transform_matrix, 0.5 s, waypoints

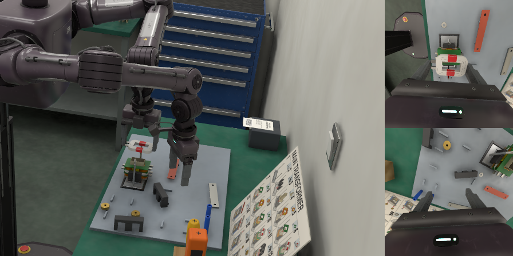R 526 -145 147, 0 0 -100, -49 87 0, 83. L 382 8 133, 0 1 -100, 100 -6 0, 88. Base. Camera 618 -1462 975, -5 89 -46, 99 11 12
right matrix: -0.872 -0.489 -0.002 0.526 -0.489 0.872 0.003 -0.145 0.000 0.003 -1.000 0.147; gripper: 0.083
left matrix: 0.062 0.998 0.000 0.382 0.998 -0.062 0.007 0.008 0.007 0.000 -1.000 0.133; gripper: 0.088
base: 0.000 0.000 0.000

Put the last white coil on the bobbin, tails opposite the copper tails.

right matrix: -0.872 -0.489 -0.002 0.527 -0.489 0.872 0.003 -0.145 0.000 0.004 -1.000 0.146
left matrix: -0.009 1.000 -0.002 0.375 1.000 0.009 0.001 0.005 0.001 -0.002 -1.000 0.102; gripper: 0.080
